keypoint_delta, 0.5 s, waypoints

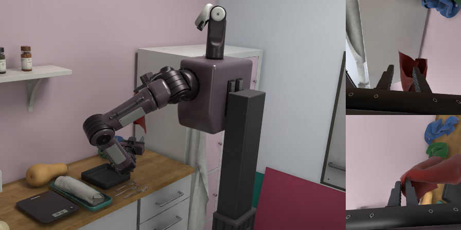R -150 412 1812, -69 53 50, 48 85 -22, 9. L -134 619 1718, 18 -12 98, -98 1 18, 39. Base. Camera 1708, 2 27 96, 100 -6 0

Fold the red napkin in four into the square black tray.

R500500500503504499499496501 L517527538501469496509469491
